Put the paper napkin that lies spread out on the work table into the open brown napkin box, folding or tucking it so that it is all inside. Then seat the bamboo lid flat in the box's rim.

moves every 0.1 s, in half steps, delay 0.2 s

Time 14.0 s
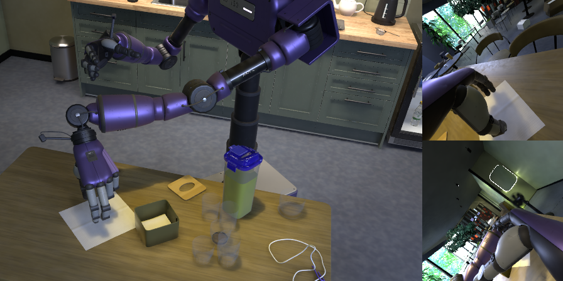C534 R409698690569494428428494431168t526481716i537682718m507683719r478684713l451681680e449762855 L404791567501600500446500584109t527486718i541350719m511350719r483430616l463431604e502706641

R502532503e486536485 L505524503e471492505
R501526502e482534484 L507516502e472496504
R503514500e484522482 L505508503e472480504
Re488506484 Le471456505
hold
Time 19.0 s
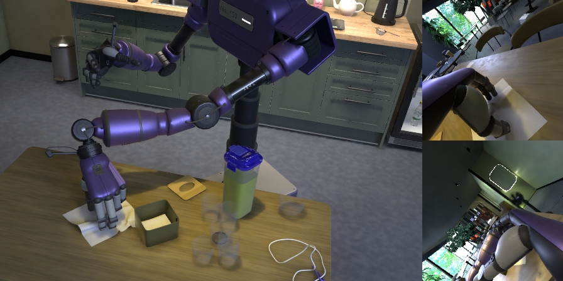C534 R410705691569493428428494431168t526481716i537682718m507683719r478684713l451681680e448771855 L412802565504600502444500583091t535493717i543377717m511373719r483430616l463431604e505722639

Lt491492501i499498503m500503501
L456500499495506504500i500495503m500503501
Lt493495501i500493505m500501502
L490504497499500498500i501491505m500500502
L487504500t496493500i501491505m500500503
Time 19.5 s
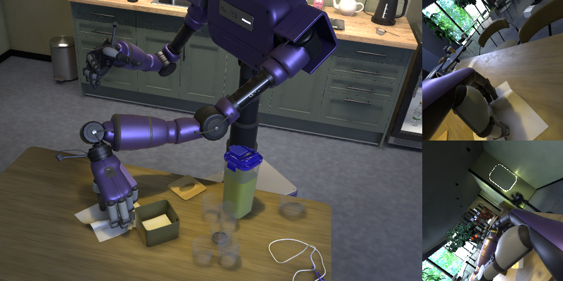C534 R410705691569493428428494431168t526481716i537682718m507683719r478684713l451681680e448771855 L423802565504600506441498580080t530497717i541395714m511385716r483430616l463431604e514733636

Lt497495500i501491505m500500503
Lt498496500i501490505m500500502
L485506504i501492505m500501502
Li502495503m500503501
L502508499i501499502m500504500
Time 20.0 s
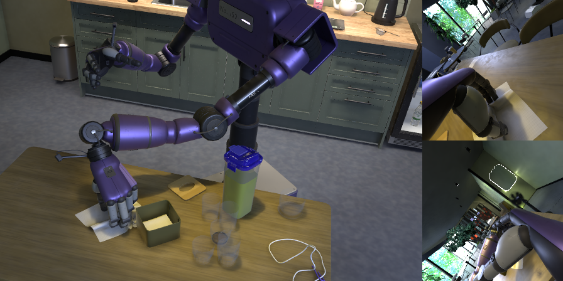C534 R410706691569494428428494431168t526481716i537682718m507683719r478684713l451681680e447771855 L421801565504600504440499580076t526493717i540394718m511388719r483430616l463431604e513732637

L503506500504502499500i501500501m500505500
Li501501501m500505500
L501506502i501502501m500505500
Li501502501m500505500
Li500503500m500505500
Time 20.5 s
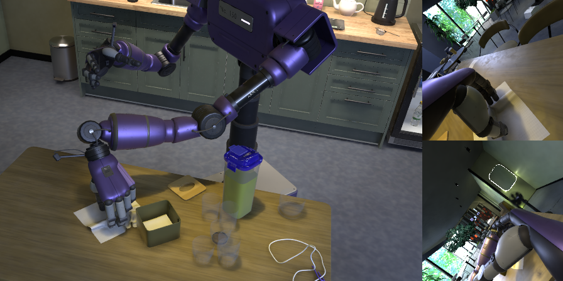C534 R410705691569494428428494431168t526481716i537682718m507683719r478684713l451681680e448771855 L421801564505600505440499580071t526493718i541397719m511395719r483430616l463431604e512730637

Li500504500m500505500
Li500504500m500505500
Li500504500m500505500
Li500505500m500505500
Li500505500m500505500
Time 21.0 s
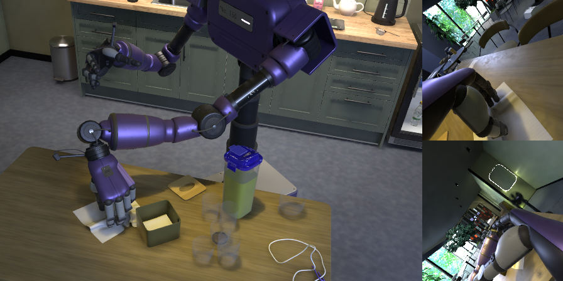C534 R410705691569494428428494431168t526481716i537682718m507683719r478684713l451681680e448771855 L421801564505600505440499580065t526493718i541401719m511404719r483430616l463431604e512730637

Li500505500m500505500
Li500505500m500505500
L505506503i500505500m500504500
Li500505500
L502506503t501480500i499505498m500505497r500500498l500500499
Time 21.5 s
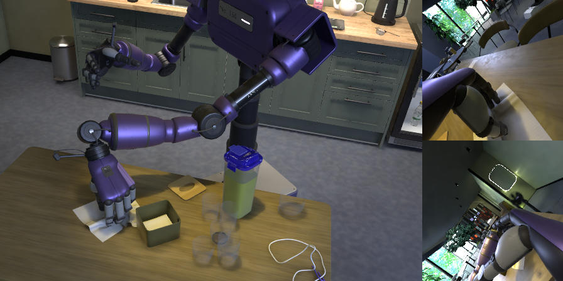C534 R410706691569494428428494431168t526481716i537682718m507683719r478684713l451681680e448771855 L421801564505600505441499580057t526493718i541409720m511411720r483430616l463431604e512731637

Lt501466499i497509496m499510495r500500495l501500495
L502504503t502455495i496516494m499515492r500500495l501499495
Lt502465494i497512496r500500495l501499496
Lt502477495m499505497r500499495l501499496
Lt501487497r500499495l501499496
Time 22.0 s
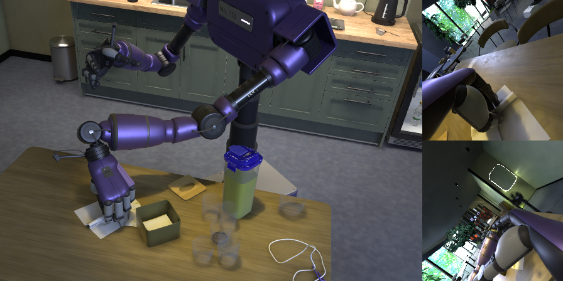C534 R410706690569494428428494431168t526481716i537682718m507683719r478684713l451681680e448771855 L421802565505600506441498581000t528449714i538425715m510427712r483430610l463431599e512730637

Lt501487497m500499500r500499495l501499496
Lt501487497r499499495l500499496
L504500502t501486497r499499495l500499496
L504502502m500501500r499499496l500499496
L504504502r500498497l500499497
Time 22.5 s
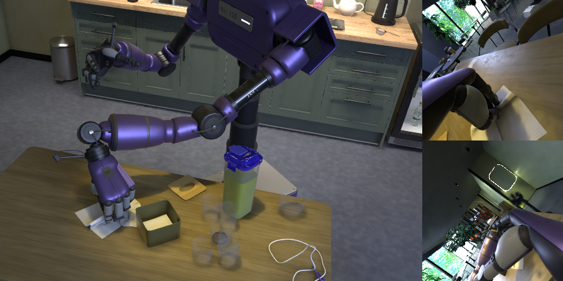C534 R410706690569494428428494431168t526481716i537682718m507683719r478684713l451681680e448771855 L421802565505600506441498581000t528445714i538422716m510426712r483429602l462428592e512730637

Lr500498498l500499498
Lr499497498
hold
Lt501486496r499498499
hold
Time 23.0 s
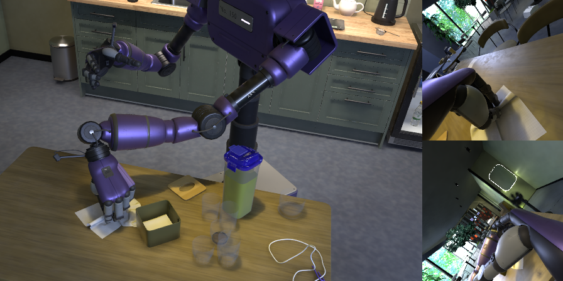C534 R410706691569494428428494431168t526481716i537682718m507683719r478684713l451681680e448771855 L421802565505600506441498581000t528445714i539422716m510425713r482426598l461427589e512731637

hold
hold
hold
hold
hold
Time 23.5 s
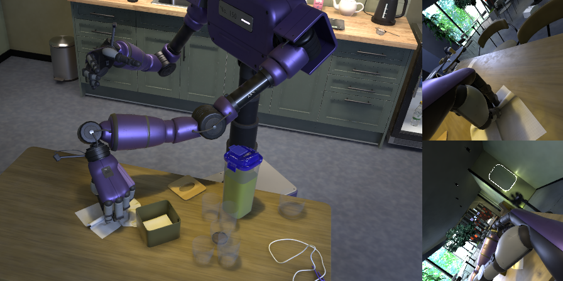C534 R410706691569494428428494431168t526481716i537682718m507683719r478684713l451681680e448771855 L421802565505600506441498581000t528445714i539422716m510425713r482425598l461427589e512731637

hold
hold
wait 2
R503494500 L504502499
R503486500e492486483 L504494499e472450504
R501478502e490474485 L504482499e472438507
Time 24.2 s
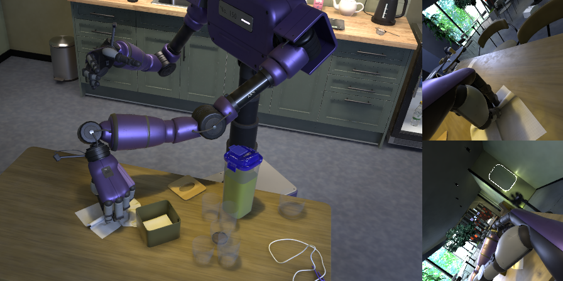C534 R410705691569493428428494431168t526481716i537682718m507683719r478684713l451681680e447771855 L421802565505600506441498581000t528445714i539422716m510425713r482425598l461427589e512731637

R501468502e492464486 L504466502e471426505
R504462502e490458485 L504456502e472420504
R504454502e488454484 L504450502e472418504
R503450500e486452485 L504448502e473416501
R501452502e488454484 L503450500e473416501
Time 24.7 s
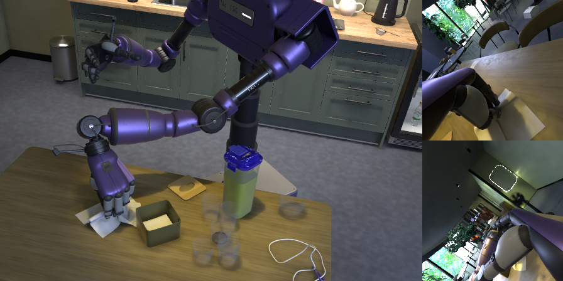C534 R410696690569493428428494431168t526481716i537682718m507683719r478684713l451681680e447762856 L421793565505600506441498581000t528444714i539421716m510425713r482425598l461427589e512722639

R502460503e492458483 L503458500e473416501
R502464503e495460484 L504462502e472416499
R503460500e494460482 L504460502e474416500
R503460500e492458481 L504458502e473416498
R501462502e494458482 L504460502e473414498
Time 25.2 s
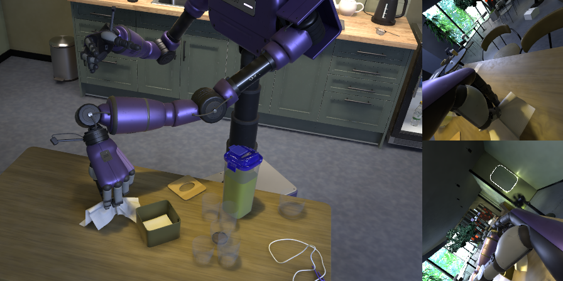C534 R410684690569493428428494431168t526481716i537682718m507683719r478684713l451681680e446750856 L421782565505600506441498581000t528444714i539421716m510425713r482425598l461427589e511710640

R501460502e494458482 L504460502e473414498
R501460502e494458482 L503460500e473414498
R504462502e492458481 L504460502e472414497
R504458502e492458481 L506456501e472414497
R501458502e492458481 L504456502e472414497
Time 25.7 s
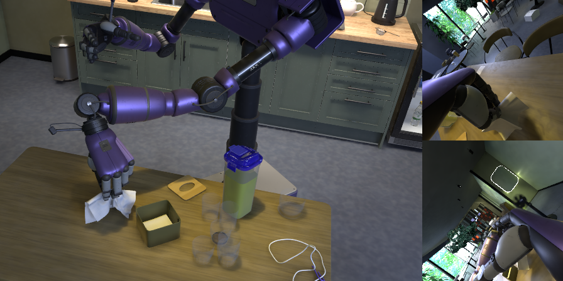C534 R410674690569494428428494431168t526481716i537682718m507683719r478684713l451681680e446739856 L421771565505600506441498581000t528444714i539421716m510425713r482425598l461427589e511699640

R501460502e492458481 L504460502e472412497
R501460502e492458481 L506460501e472410497
R501458502e492456481 L506456501e472410494
R504458502e492456481 L506454501e472408494
R504460502e492456481 L506458501e471408495
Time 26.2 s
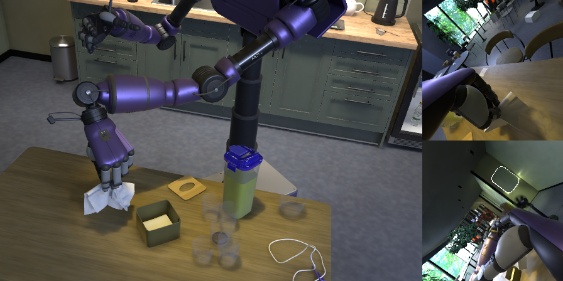C534 R409663690569493428428494431168t526481716i537682718m507683719r478684713l451681680e447728856 L421760565505600506441498581000t528444714i539421716m510425713r482425598l461427589e511688641

R504458502e492456481 L504458502e471408495
R501458502e491456479 L504458502e469406493
R501458502e491456479 L504456502e469406493
R501458502e490456480 L506454501e469406493
R502458503e491456479 L506456501e469406493
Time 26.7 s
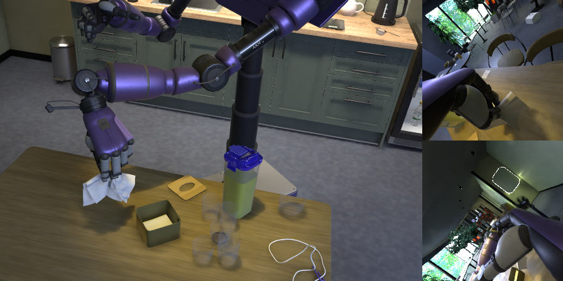C534 R410652690569494428428494431168t526481716i537682718m507683719r478684713l451681680e447717857 L421749565505600506441498581000t528444714i539421716m510425713r482425598l461427589e511677642

R502462503e494458479 L503462500e469404493
R504472502e497464480 L504472502e468408492
R503484500e494476479 L504480502e470422491
R503492500e491490476 Le471438492
hold
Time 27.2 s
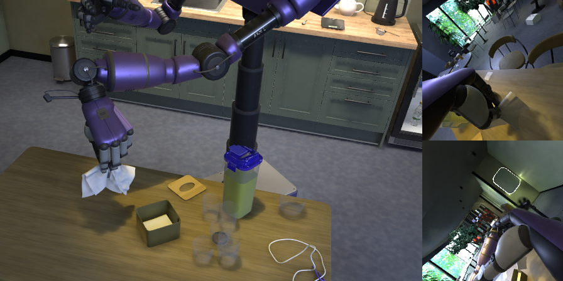C534 R410643690569494428428494431168t526481716i537682718m507683719r478684713l451681680e447707857 L421740565505600506441498581000t528444714i539421716m510425713r482425598l461427589e510667643

R501496502
hold
hold
hold
hold
